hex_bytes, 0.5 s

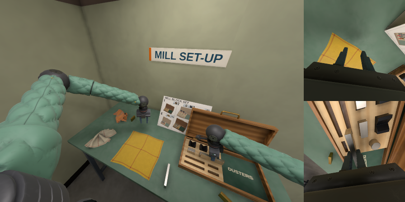R 376 634 342, 21 97 -9, 42 -1 91, 14. L -69 622 643, 1 100 0, 100 -1 2, 41. Base. Head 22 32. Camera 1611, 0 54 84, 100 0 0

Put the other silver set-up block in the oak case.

A6A7DF7B2800800800EFDB744A282180D803BE7A13800800800800800
